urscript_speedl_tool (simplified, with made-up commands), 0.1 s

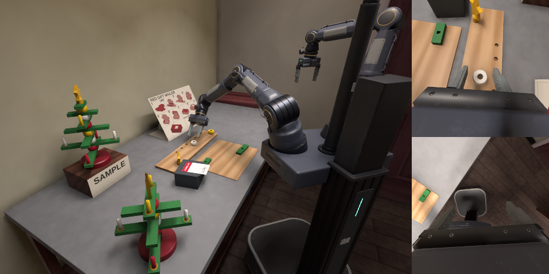R 571 280 1268, 0 100 0, 96 0 28, 110. L -78 574 1158, -29 73 -62, -90 0 43, 53. Base. Camera 656, -1 45 89, 100 1 0

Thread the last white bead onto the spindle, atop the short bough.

right: speedl(in_tool([0.000, 0.000, 0.000, 0.00, 0.00, 0.00]), a=5)
right: rq_move(0)
left: speedl(in_tool([-0.032, 0.004, 0.030, 0.00, 0.00, 0.00]), a=5)
left: rq_move(131)
set_base([0.000, 0.000, 0.00])
